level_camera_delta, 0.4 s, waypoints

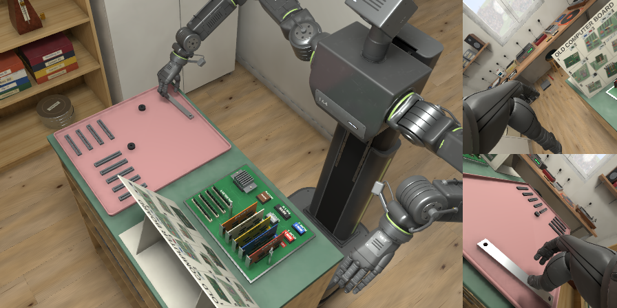R -164 1144 1197, 0 100 1, -73 0 -69, 28, tips 13 19 105, 20 60 106, 5 59 105, -8 34 56, -18 33 50. L 293 863 410, 0 100 1, 78 0 63, 81, tips 13 10 103, 18 -89 104, 3 -90 105, -11 -90 102, -24 -88 86. Base. Camera 1202, 3 78 63, 100 -4 0

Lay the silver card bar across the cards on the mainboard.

R499501502500500500501t500500500m500500500r500500499l500500499 L499498503500500500500 B505524486
